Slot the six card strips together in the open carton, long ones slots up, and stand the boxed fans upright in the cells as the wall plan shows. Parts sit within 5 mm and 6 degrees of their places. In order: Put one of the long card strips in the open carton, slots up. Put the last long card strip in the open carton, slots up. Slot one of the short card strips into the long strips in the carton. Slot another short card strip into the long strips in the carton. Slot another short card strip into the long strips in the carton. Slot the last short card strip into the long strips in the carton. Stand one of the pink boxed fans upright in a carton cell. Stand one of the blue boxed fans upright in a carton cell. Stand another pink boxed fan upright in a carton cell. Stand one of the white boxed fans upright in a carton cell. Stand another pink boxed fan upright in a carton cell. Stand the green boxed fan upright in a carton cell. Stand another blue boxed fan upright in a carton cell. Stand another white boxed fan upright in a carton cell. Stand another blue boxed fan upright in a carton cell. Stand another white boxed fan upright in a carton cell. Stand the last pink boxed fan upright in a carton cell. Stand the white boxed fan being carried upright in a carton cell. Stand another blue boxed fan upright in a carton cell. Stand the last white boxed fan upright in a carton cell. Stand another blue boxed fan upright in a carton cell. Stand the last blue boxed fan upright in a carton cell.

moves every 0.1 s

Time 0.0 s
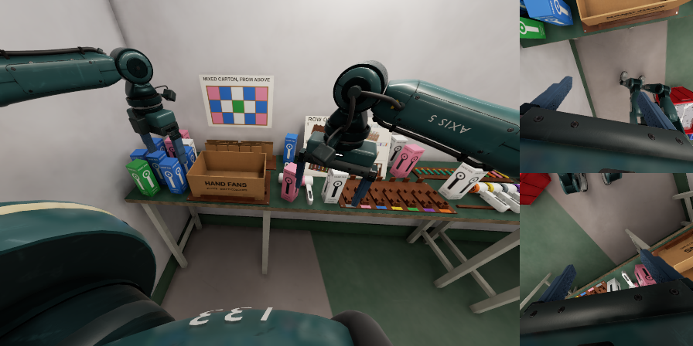C538 R535569317500600500411500545110e593530272 L434567351500600500589500454110e386515294 E527539

hold
hold
L500501500500500499500
L499503501500501497500
L499505501500503496500e496507498
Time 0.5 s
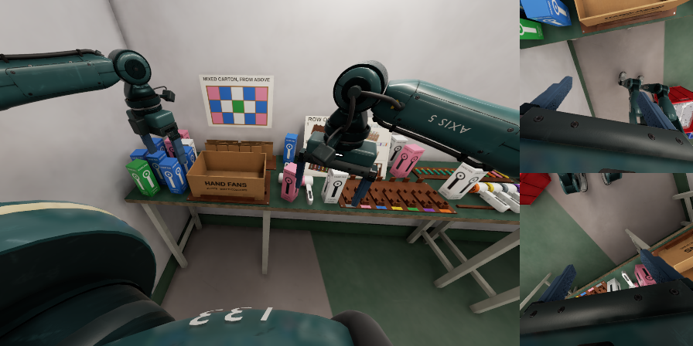C538 R535569317500600500411500545110e593530272 L434567352503600499588498453110e386516294 E527539

L500507502500504494500e496508498
L501508502500504493500e495512498
L502511503500506491500e495516499
L505513504500507490500e495519500
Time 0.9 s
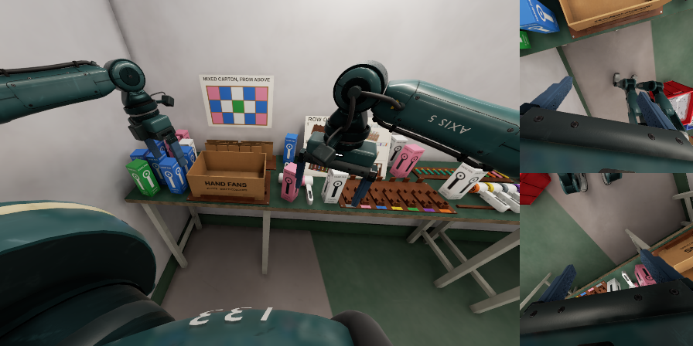C538 R535569317500600500411500545110e593530272 L434572353515599498583487446110e383521293 E527539

L508514505501509489500e495522501
L512515505501510488500e496523502
L517516506502512486500e498527505
L522516507503514486500e500529508
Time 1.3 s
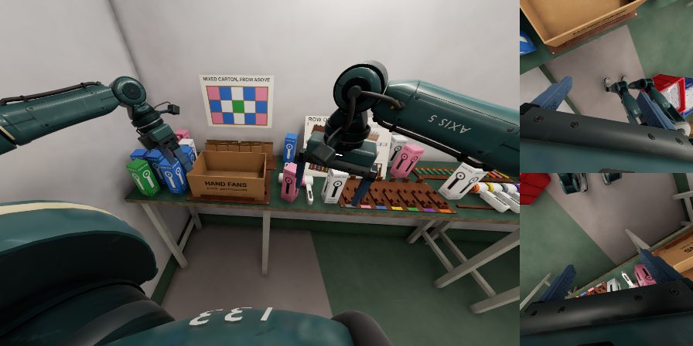C538 R535569317500600500411500545110e593530272 L441578355534594496569473432110e382532294 E527539

L528515508504515486500e504526511
L533514508505516486500e506525513
Re500500499 L538512508507518486500e510523516
L543511508507519488500e513521520
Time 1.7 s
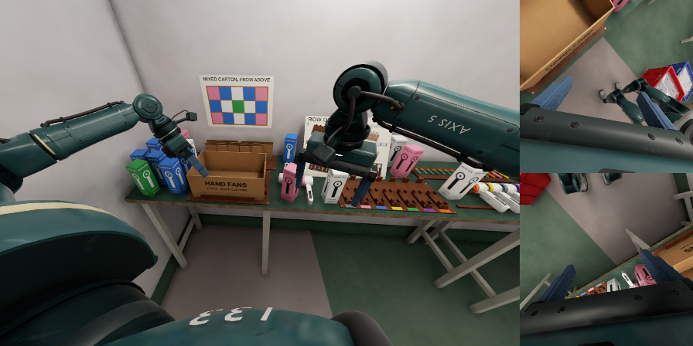C538 R535569317500600500411500545110e593530272 L456584359551585493542467415110e385544300 E527539

L546510507506519490500e519518525
L549510505505519494500e526518530
L550510502504519499500e532515533
L551508500504520502500e538509535
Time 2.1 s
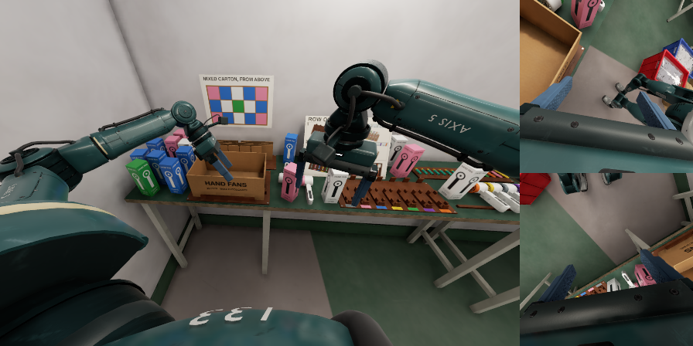C538 R535569317500600500411500545110e593530272 L478588360553583482512471405110e396551313 E527539

L551505499505520505500e543501535
L548501498506520508500e544493532
L544497497508519509500e544488528
L539494498509518510500e542481523
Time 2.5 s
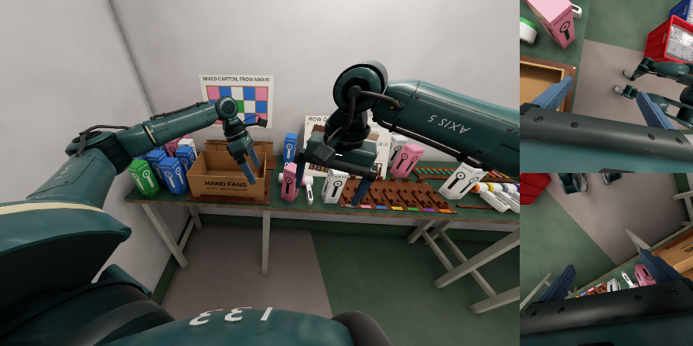C538 R535569317500600500411500545110e593531272 L498588360537590477486481403110e415549327 E527539

L535492499510517511500e543476520
L530491500510515511500e540477515
Re500498500 L526490501510513511500e537476510
L521489502510512510500e534474507
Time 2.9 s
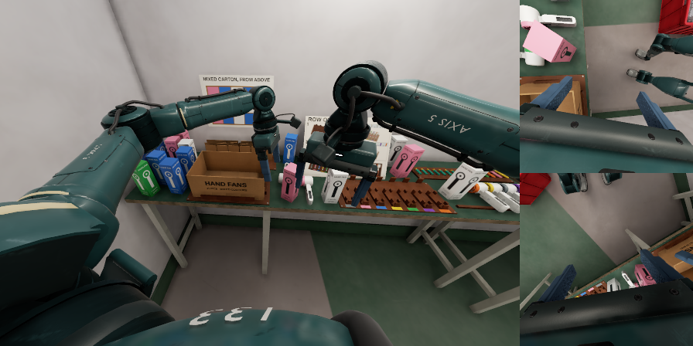C538 R535569317500600500411500545110e593530272 L511584360516598485466491406110e434539334 E527539

L516488503510510510500e527478503
L512488504509508509500e523480501
L509490504508506507500e519483500
L507492503506504505500e514486499
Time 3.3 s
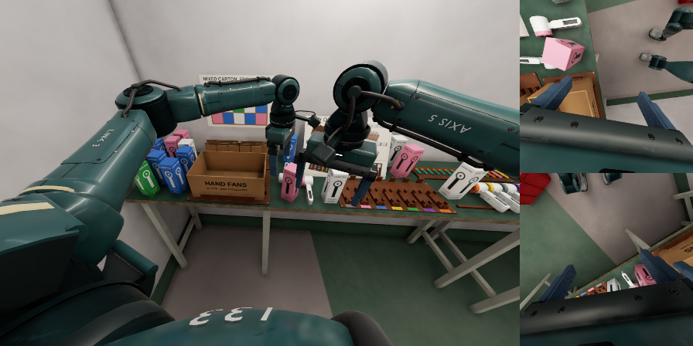C538 R535569317500600500411500545110e593530272 L516580361502600497456499410110e444529335 E527539

L504495502504503504500e509491499
L502497501
hold
hold
hold
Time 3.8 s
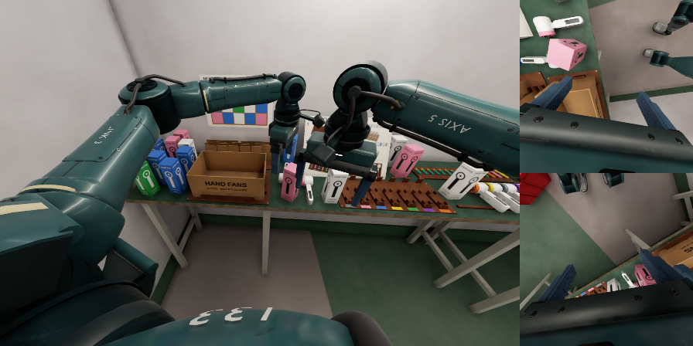C538 R535569317500600500411500545110e593530272 L517579362500600500455500411110e447527335 E527539

B501501500
B504503503
B508507507
B514513511
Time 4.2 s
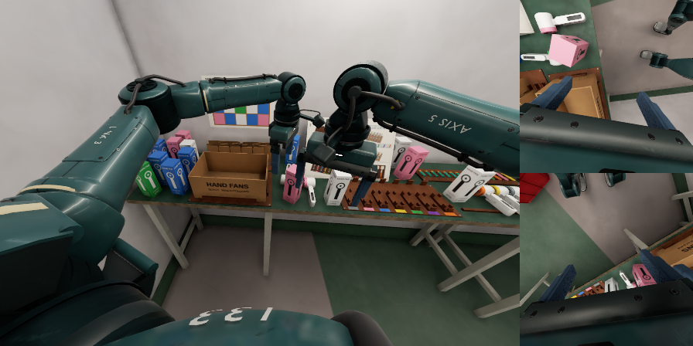C538 R535569317500600500411500545110e593530271 L516579362500600500455500411110e448527334 E527539

B519518515
B524522519
B528526523
B532529526
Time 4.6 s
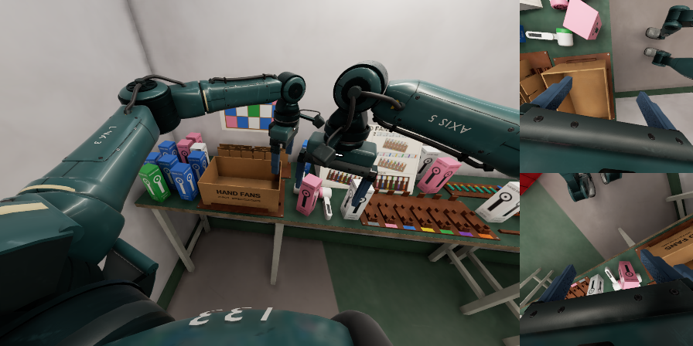C538 R535569317500600500411500545110e594530268 L516579362500600500455500411110e449527333 E527539

B535532528
B537534530
B538536532
B539538533
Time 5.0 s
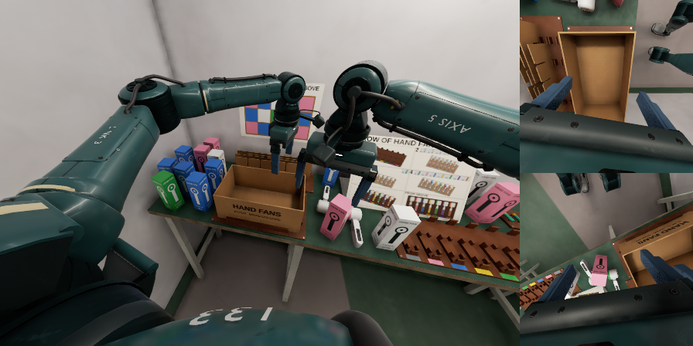C538 R535569317500600500411500545110e594530267 L516579362500600500455500411110e449527332 E527539

B540538533
B540537532
B539537532
B538535530
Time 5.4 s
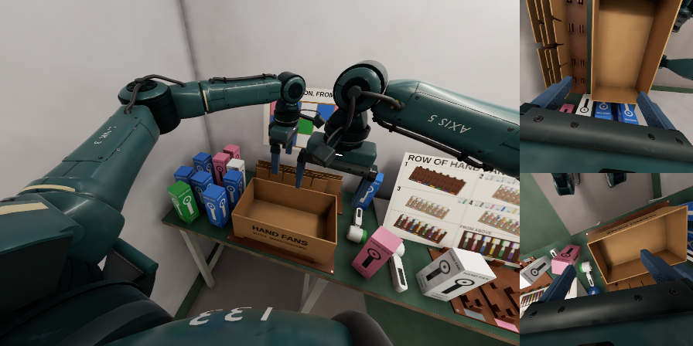C538 R535569317500600500411500545110e594530268 L516579362500600499455500411110e449527332 E527539

B535533528
B532530526
B528526524
B525522520
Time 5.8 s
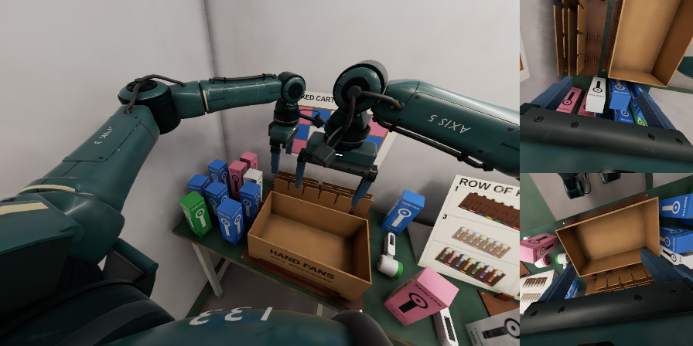C538 R535569317500600499411500545110e594530269 L517579362500600499455499411110e448527333 E527539

B520519516
B515514512
B510509508
B505504504
